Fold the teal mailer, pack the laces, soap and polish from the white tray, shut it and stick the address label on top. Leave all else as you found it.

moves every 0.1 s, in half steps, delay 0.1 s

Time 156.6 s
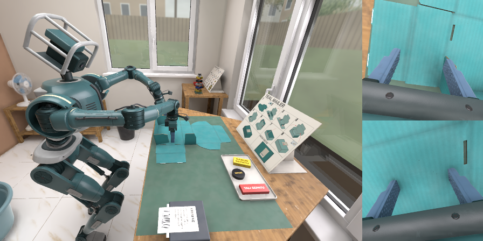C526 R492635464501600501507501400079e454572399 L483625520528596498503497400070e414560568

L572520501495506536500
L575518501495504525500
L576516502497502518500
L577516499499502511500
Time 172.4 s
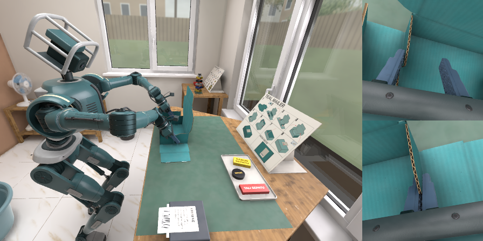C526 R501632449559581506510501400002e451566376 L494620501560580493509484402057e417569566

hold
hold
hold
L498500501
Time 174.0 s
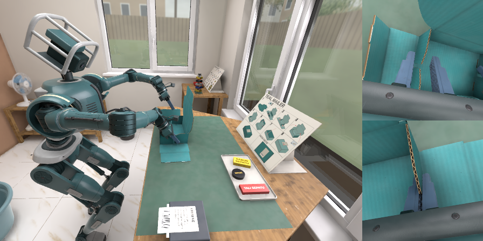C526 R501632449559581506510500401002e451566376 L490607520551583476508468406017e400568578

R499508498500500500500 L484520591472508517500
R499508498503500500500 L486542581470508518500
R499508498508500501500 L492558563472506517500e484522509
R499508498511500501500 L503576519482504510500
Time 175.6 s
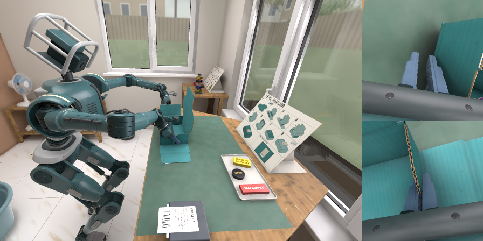C526 R501632448559581508510503401003e451566374 L489623525543578454510445417015e397576580

R497510505501498502500
L503506492
hold
L505508493502502496500
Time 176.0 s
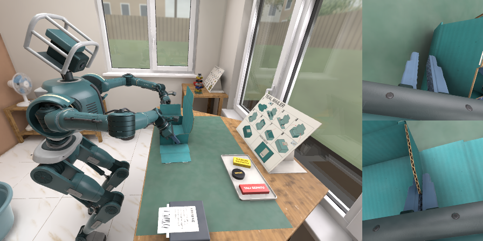C526 R501632448559581507510502401002e451566375 L489623523545577454510444417015e397576580

L505508496499512511500
R497508505500498500500 L504510499495522528503
L506510495492528536500e561500463
R497508505498498501500 L503504492492526533507e562498459
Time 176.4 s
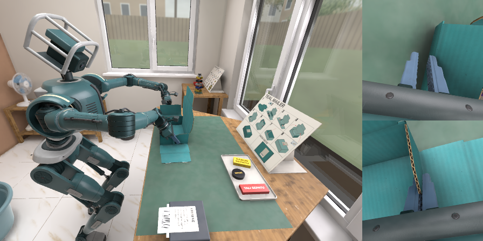C526 R501632448559581507510501400002e451566375 L489624523529580448509444418018e405577576

L503502482499510514500e530494479
R498508504497498500500 L503502476506492489507
L503502473511476467500
L502498475509470455500
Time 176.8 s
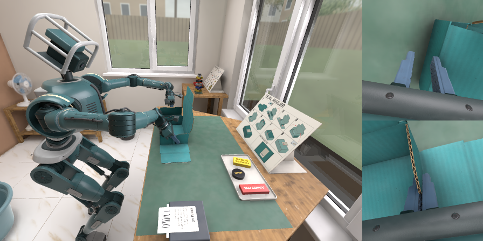C526 R501632448559581506510500401002e451566375 L490624520524582448509445417030e405575576

R498508504 L498494483505480466500
L499496493
L503498497499498498500
hold
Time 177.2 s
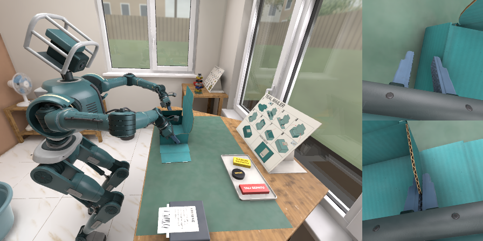C526 R501632449559581507511501401002e451566376 L490623517545577455509446416030e400575579

hold
L504488502501490486506
L507476502503482473508
L505472490502486477500
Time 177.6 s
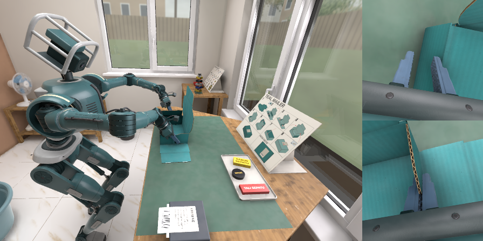C526 R501632449559581507511501401002e451566376 L490621517553574458510446416036e397574580

L504476478501494489505
L504486468503498495500
L504492456509498495508
L506502447516498497500
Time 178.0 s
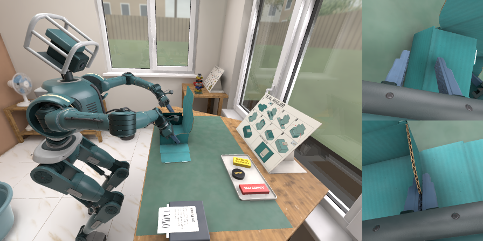C526 R501632449559581507511500401002e451566376 L491617512561570462509447416047e400573579

L510508441521498500510
L510508457525498502500
L507506475530500503500e546478465
L505512488538500504496e548470458
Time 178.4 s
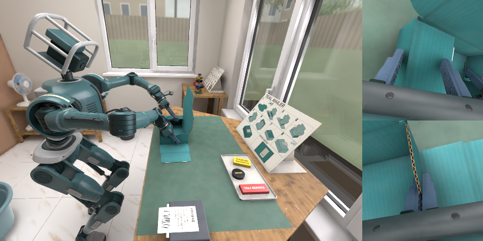C526 R501632449559581506510500401002e451566376 L493617503562574473510459409061e409571573

L505516490542502503500e547474456
L503512492528502502500
L502506493510502502500
hold
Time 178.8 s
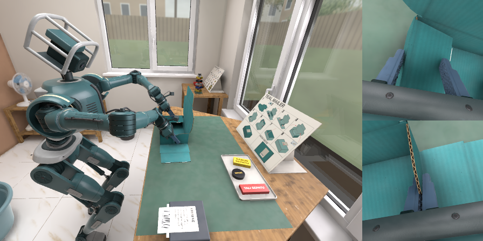C526 R501632448559581506510500400002e451566376 L494619502560580494511484402058e417566566

hold
hold
hold
L503518495517504501496
L505534496535504504488
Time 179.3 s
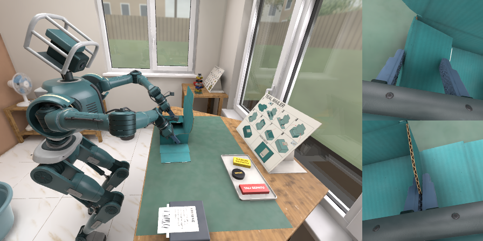C526 R501632448559581506510500400002e451566376 L494620502560580496511486402058e418566565

L507544499531504505500
L504548499517504504485
L502548506508502503500
L501544507504502505490
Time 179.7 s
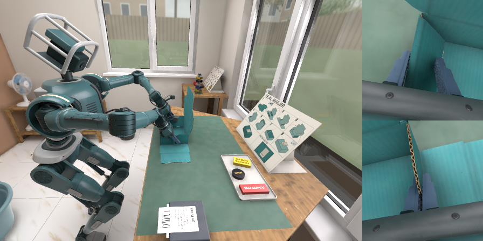C526 R502632448559581505509500400003e451566376 L495625505559580513511508401036e423566559

L500538516501502504490
L498526525498500501490
L498520523497500503500
L500516521498498504490
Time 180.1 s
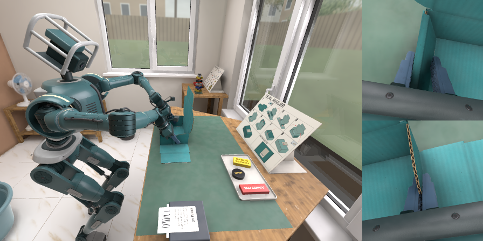C526 R501632448559581506510500400002e451566376 L495627506560580510508506401027e422567561

L502510514498496504490
L501508513501496504490
L501504510504498502490
L501502510507498502490
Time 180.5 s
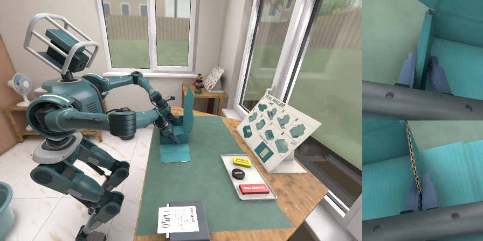C526 R501632449559581506510500400002e451566376 L495627507559580506509501400020e420568563

L501502507508498503490
L501504507508498503491
L501506507507498502491
L501506507507498502491
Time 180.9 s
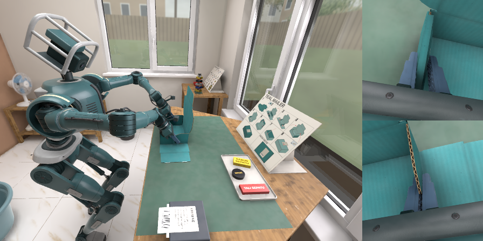C526 R501632449559581507510501401002e451566376 L495627508559581506509501400017e419568564

hold
hold
hold
hold
L501512504507500502511
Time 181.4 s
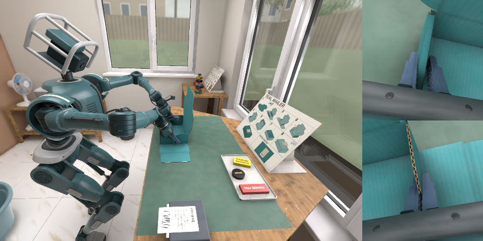C526 R501632449559581506510501401002e451566376 L495627508559581506509501400016e419568564

L501518504
L501522504
L501516502506498500493
L500506500
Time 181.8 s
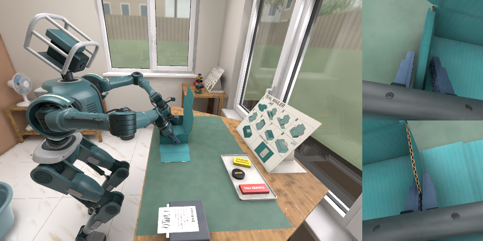C526 R501632449559581506510500401002e451566376 L495630508559581508509503401024e420569563

L500498503501500502476
L500494506501500502500
L500494503
L500492497
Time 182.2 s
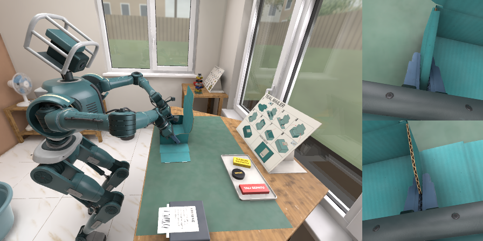C526 R501632449559581507510501401002e451566376 L495629509558581508510503401009e420568563

L500490497
hold
hold
hold
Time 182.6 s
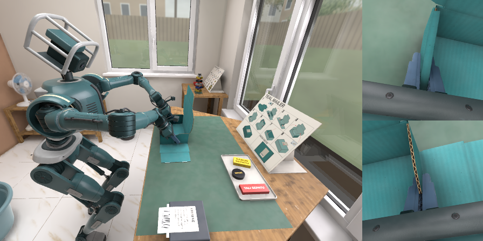C526 R501632449559581508510502401002e451566375 L495628509558581509510504401009e420568563

L502514499500500500507
L502530499
L500538500
L499536498504500502507
L499538498
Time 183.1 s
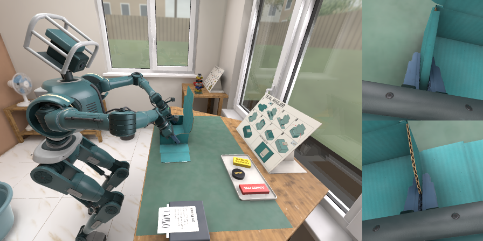C526 R501632449559581506510500400002e451566376 L495631509559580507510502400010e420570563

L499538498
hold
hold
hold
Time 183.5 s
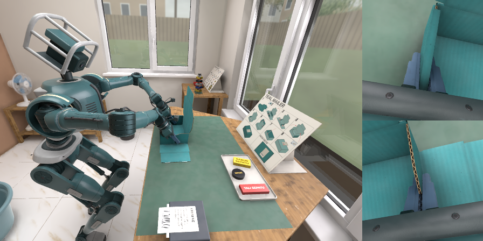C526 R501632449559581506510500400002e451566376 L495631509559581508509502400010e420570563

hold
hold
R500502500500498500532 L500516497498500501490
R497490500 L502500499496500501500
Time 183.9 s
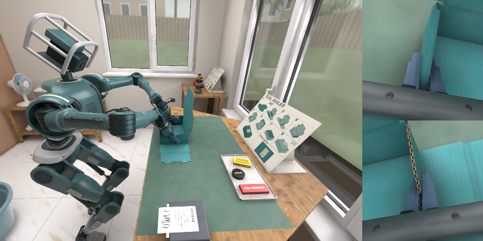C526 R501632449559581506510500401002e451566376 L495631509559581507509502400010e420570563

R477462498 L502496499497500500500
R456432496 L502496499497500500500
R444414493e484444482
R447420488501500502479
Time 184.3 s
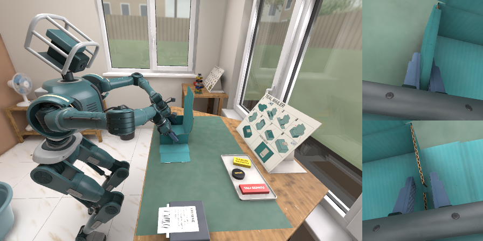C526 R495623448559581507511500401033e449559372 L495631508558581506510500400009e419570564

R473452457514500509500 L504500499500504500500
R501486425529498518500 L507500499499508498500
R518506408535496522500 L507500499
R519506409535496522500 L503500500500502500500
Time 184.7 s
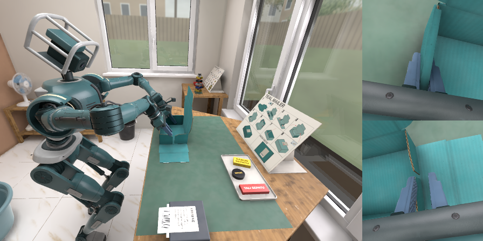C526 R491614437552584518511514402011e439560353 L496631508559581504506500400009e419570564

R518504408538498522500
R518504405538498522500
R518504405538496522500 L501500502494500500500
R518508415534496521500 L500500503489500499500
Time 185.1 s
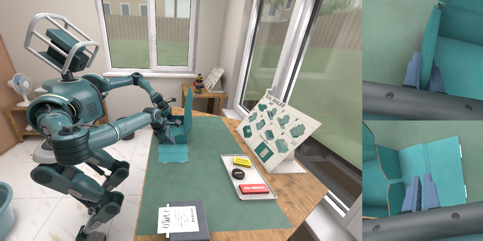C526 R496615417538583542509542410006e424568336 L496631508559581503506500400009e419570564

R513532436527498516500 L500500503483500499500
R508560461519498510500 L498500501483500499500
R504570486511498506500 L500500503486500499500
R501560504e511514506 L500500503486500499500
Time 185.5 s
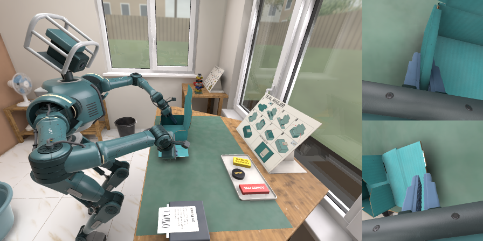C526 R498624405528577557505558419006e420574333 L496631509559580495506490401009e415571568

R497538527503498503500
R497512540505498503500
R498480537511496506500
R500452527514494507500
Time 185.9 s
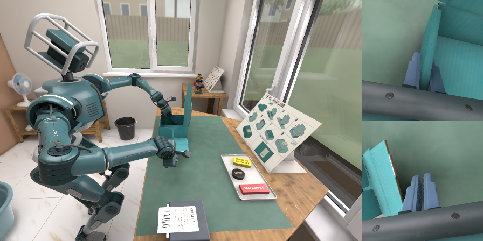C526 R498630411525575561504562421006e424575335 L496631509559580491506485401009e414572569

R498446525511494506500
R498454534509494508503
R497470542505492509500
R498486547501490510504
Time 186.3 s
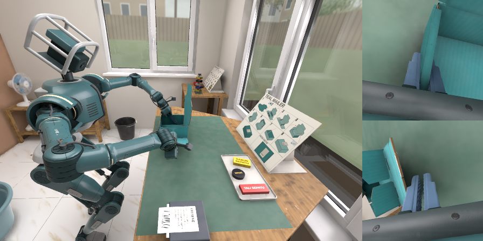C526 R498620417519572567504568427008e427574337 L496631509560580491506484401009e414572569

R498496549498492510500 L499500498503500500500
R498500552495494507507 L500500497506500500500
R500502548493498501500e527486527 L500500497511502501500
R500502545492504494507e517478520 L500500497514502501500
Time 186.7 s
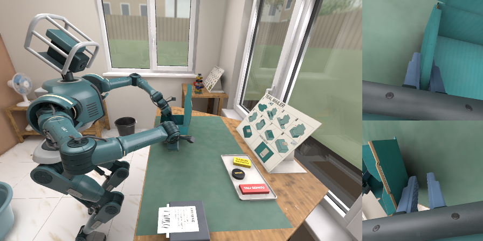C526 R497618426511573567504567426019e432573342 L496631509559580492506486401009e415572568

R501502544491514484500 L500498497516500500500e518488481
R503504543490522474506 L500500497514500501500
R503498543494526466500 L500496494510500499500
R501496541495526464507 L499500496507500499500
